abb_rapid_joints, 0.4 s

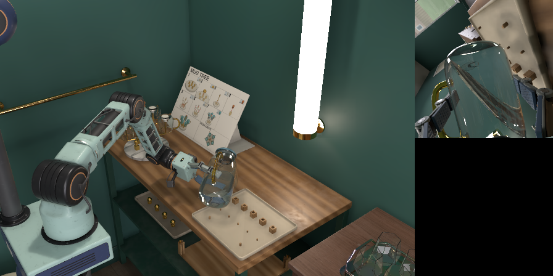R joints -34 78 2 74 -76 91 -94, 586 58 917, 35 -93 -12, 33 25 -91, 114. Torso joints 425. Base. Camera -236 -1011 1894, 51 70 -51, 80 -59 -2
MoveAbsJ [-33.6,77.7,1.8,73.8,-75.8,91.5,-93.6], vmax, fine, tool0;
g_MoveTo 113.9;
Set_torso [425.0];
Set_base [0.0,0.0,0.0];

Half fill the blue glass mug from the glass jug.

MoveAbsJ [-34.0,79.2,1.2,71.3,-76.0,94.6,-103.0], vmax, fine, tool0;
g_MoveTo 100.0;
Set_base [0.2,0.2,0.0];
